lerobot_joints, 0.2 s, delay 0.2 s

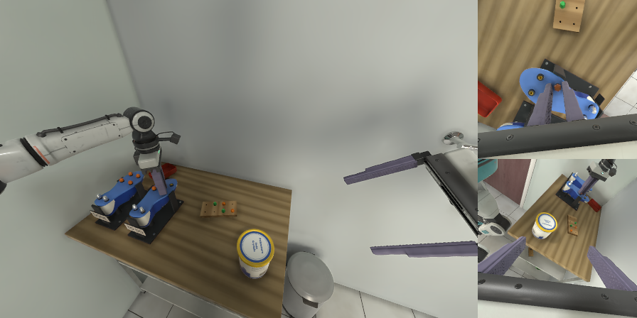R joints 43 53 -15 111 -70 91 -64, 424 -170 271, 8 78 -62, 91 20 36, 128. L joints 88 59 -86 83 89 -92 147, 510 392 121, 0 0 -100, -84 -54 0, 20. Torso joints 248. Base. Camera 156 21 538, 81 20 -55, 24 -97 0
{"right_j1.pos": 43.3, "right_j2.pos": 52.6, "right_j3.pos": -14.9, "right_j4.pos": 110.5, "right_j5.pos": -70.5, "right_j6.pos": 90.8, "right_j7.pos": -64.3, "right_grip.pos": 100, "left_j1.pos": 88.2, "left_j2.pos": 58.5, "left_j3.pos": -86.2, "left_j4.pos": 82.6, "left_j5.pos": 88.7, "left_j6.pos": -92.3, "left_j7.pos": 146.8, "left_grip.pos": 16, "t1.pos": 248.1, "forward.pos": 0.0, "left.pos": 0.0, "turn_left.pos": 0.0}

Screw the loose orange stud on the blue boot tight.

{"right_j1.pos": 43.3, "right_j2.pos": 52.6, "right_j3.pos": -14.9, "right_j4.pos": 110.5, "right_j5.pos": -70.5, "right_j6.pos": 90.8, "right_j7.pos": -64.3, "right_grip.pos": 100, "left_j1.pos": 88.2, "left_j2.pos": 58.5, "left_j3.pos": -86.1, "left_j4.pos": 82.6, "left_j5.pos": 88.7, "left_j6.pos": -92.3, "left_j7.pos": 146.0, "left_grip.pos": 7, "t1.pos": 248.1, "forward.pos": -0.2, "left.pos": 0.0, "turn_left.pos": 0.0}
